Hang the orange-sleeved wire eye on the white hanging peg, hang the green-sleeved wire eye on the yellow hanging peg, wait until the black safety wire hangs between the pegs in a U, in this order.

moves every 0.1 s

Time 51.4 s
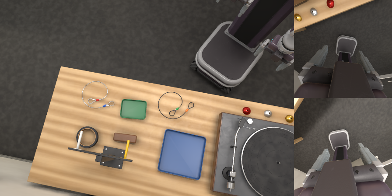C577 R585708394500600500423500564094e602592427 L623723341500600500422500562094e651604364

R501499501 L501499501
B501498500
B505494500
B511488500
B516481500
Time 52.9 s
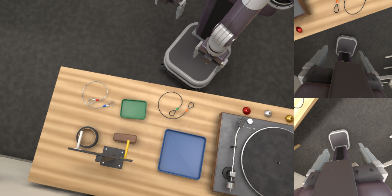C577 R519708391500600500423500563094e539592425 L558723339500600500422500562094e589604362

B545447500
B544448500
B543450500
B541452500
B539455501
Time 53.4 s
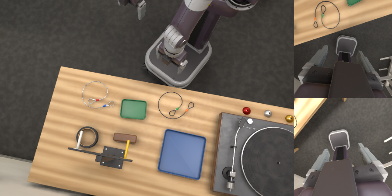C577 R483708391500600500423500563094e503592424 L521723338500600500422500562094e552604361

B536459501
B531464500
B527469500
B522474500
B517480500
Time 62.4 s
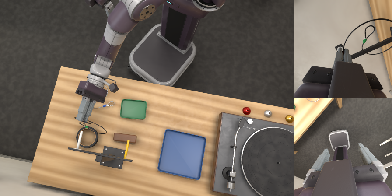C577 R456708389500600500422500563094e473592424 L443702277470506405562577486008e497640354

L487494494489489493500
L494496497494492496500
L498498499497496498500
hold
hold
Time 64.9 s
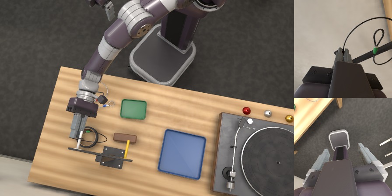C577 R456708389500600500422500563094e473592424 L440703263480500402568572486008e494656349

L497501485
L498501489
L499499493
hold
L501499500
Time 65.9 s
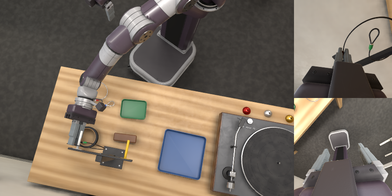C577 R456708389500600500422500563094e473592424 L439704257480500402568572486008e495662347

hold
hold
L501499501500500500522
hold
hold
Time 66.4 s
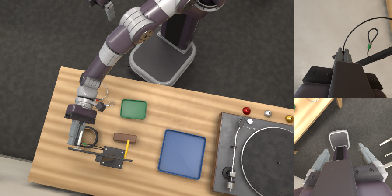C577 R456708389500600500422500563094e473592424 L439704257480500402568572486008e495662347

hold
hold
hold
L502499503500500501500
L503500509501500505500
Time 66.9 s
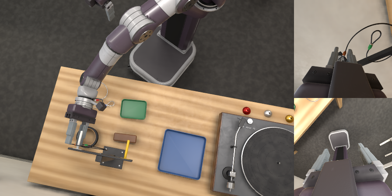C577 R456708389500600500422500563094e473592424 L439704258480500402567573486030e495661347

L505501515502500511500
L505502515505500527500
L505503511508500542500
L505504508510499547500
L505504506510499548500
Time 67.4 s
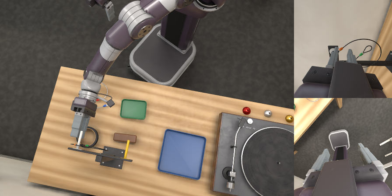C577 R456708389500600500422500563094e473592424 L441706264480500402508600498030e495658349

L504505505510500549500
L504506504510500548500
L504506504510500548500
L504506503510500548500
L505507502510500548500e501506499
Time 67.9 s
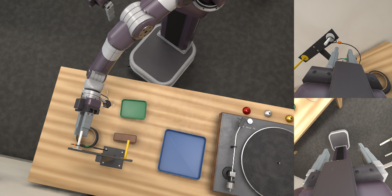C577 R456708389500600500422500563094e473592424 L443710266480500402426566515030e496661350

L505508501510500548500e500506498
L505509500510500548500
L506510500510499548500
L506511500510499548500
L506513499509500548500
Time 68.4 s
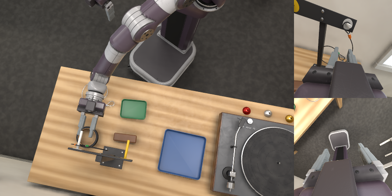C577 R456708389500600500422500563094e473592424 L445716265480500402404478519030e496665350

L506515498508500545500
L507515497508500539500
L506512497506501528500
L504509499503501517500
L503505500501500508500
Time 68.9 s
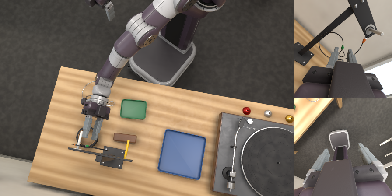C577 R456708389500600500422500563094e473592424 L448723264480499402431430515030e499673349

hold
hold
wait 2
L501498497501500501500
L501498491
L500498486500500502500
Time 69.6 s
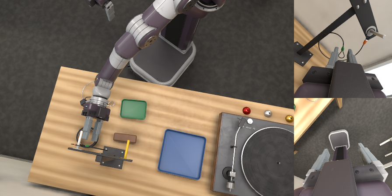C577 R456708389500600500422500563094e473592424 L448723262480500402432428514030e499674348

L499499484500500502500
L498499487
L499499492
hold
hold
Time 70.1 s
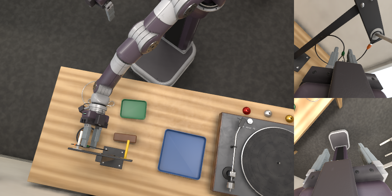C577 R456708389500600500422500563094e473592424 L447723256480500402433427514030e500679346

L501498501
hold
L501499501500500500470
hold
hold
hold
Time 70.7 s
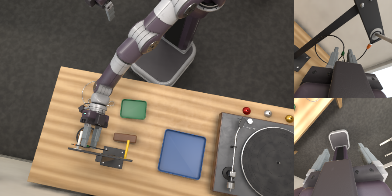C577 R456708389500600500422500563094e473592424 L447723256480500402433427514030e500679346

hold
hold
hold
hold
L502498500500500501500
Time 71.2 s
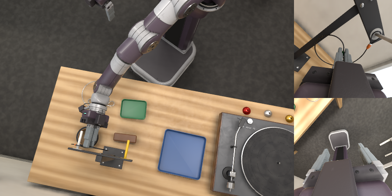C577 R456708389500600500422500563094e473592424 L447723256480500402433427514008e500679346

L507497500500500503500
L514495499501500507500
L526491496503500514500
L536488495505500522500
L544487494506499528500
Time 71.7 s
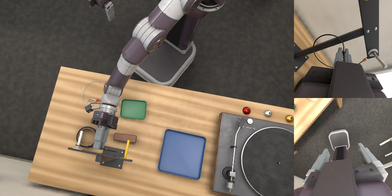C577 R456708389500600500422500563094e473592424 L459719254479500402455411510008e505669343

L546488493506499532500
L544489493506500533500
L542489494505501534500
L540489494504503534500
L538489494502506533500
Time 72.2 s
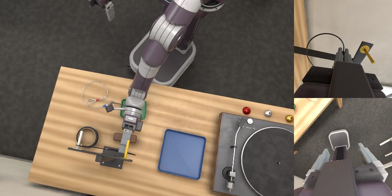C577 R456708389500600500422500563094e473592424 L482714250476497403516401500008e518658339

L536488499501509531500
L533487507500510529500
L523488518499509521500
L512489525498507513500
L504483521498504506500
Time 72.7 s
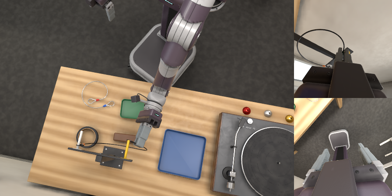C577 R456708389500600500422500563094e473592424 L494708257464486408552415493008e529654338

L501477512498502502500
L500480504
L500486501
hold
hold
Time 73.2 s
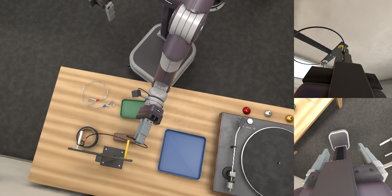C577 R456708389500600500422500563094e473592423 L494701259463484408552415494008e530648340

hold
L500498501
hold
hold
L500499502
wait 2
L500498501
hold
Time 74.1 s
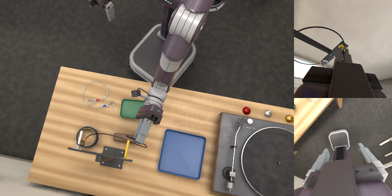C577 R456708389500600500422500563094e473592424 L494700259463484408552415494008e530647340

hold
hold
L500498498
L499498495
L498499491503496500500
L498499488506492499500
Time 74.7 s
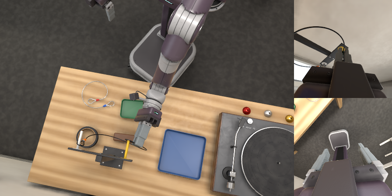C577 R456708389500600500422500563094e473592424 L493700255467487407552415494008e530647339

L498499489507490498500
L498501491508489498500
L497501491508489499500
L497501491508490499500
L497501492506493499500
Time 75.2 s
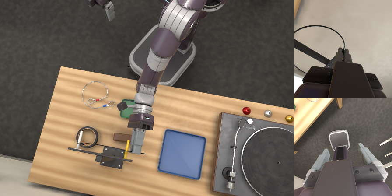C577 R456708389500600500422500563094e473592424 L492701249485501401551414492008e524644340

L498500494
hold
L501499500
hold
hold
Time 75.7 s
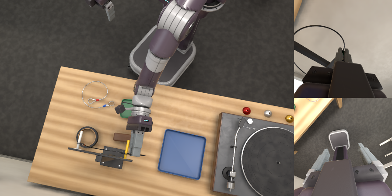C577 R456708389500600500422500563094e473592424 L491701248486502401551414491008e523644340

hold
L500499501500500500528
hold
hold
hold
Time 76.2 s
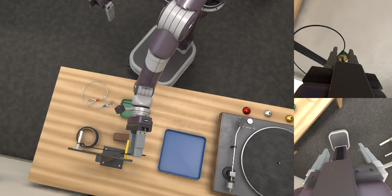C577 R456708389500600500422500563094e473592424 L491701248486502401551414491036e523644340

L501499502
L502499507
L503499513
L505498522
L506499530
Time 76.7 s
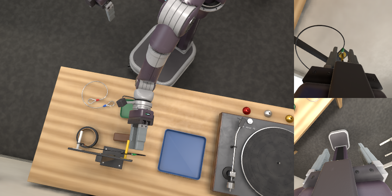C577 R456708389500600500422500563094e473592424 L493701255486502401551414491036e523642342

L507499535
L508499537
L508499535
L507500532
L505499525
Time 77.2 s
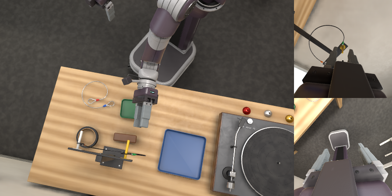C577 R456708389500600500422500563094e473592423 L496702272486502401551414490036e523637351

L504499516
L502500508
hold
hold
hold
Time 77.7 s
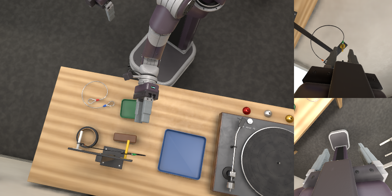C577 R456708389500600500422500563094e473592423 L497702276486502401551414491036e522636353

hold
hold
hold
hold
hold
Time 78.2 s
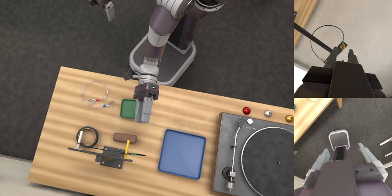C577 R456708389500600500422500563094e473592424 L497702276486502401551414491036e522636353

hold
hold
hold
hold
hold
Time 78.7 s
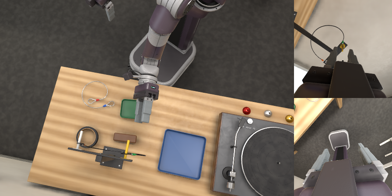C577 R456708389500600500422500563094e473592424 L497702276486502401551414491036e522636353

hold
hold
hold
hold
hold
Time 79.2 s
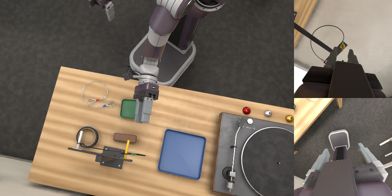C577 R456708389500600500422500563094e473592424 L497702276486502401551414491036e522636353

hold
hold
hold
hold
hold
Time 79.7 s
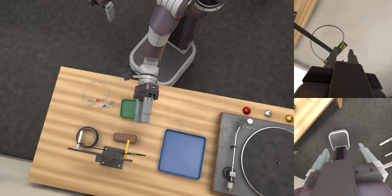C577 R456708389500600500422500563094e473592424 L497702276486502401551414491036e522636353

hold
hold
hold
hold
hold
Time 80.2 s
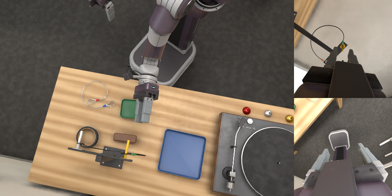C577 R456708389500600500422500563094e473592424 L497702276486502401551414491036e522636353

done
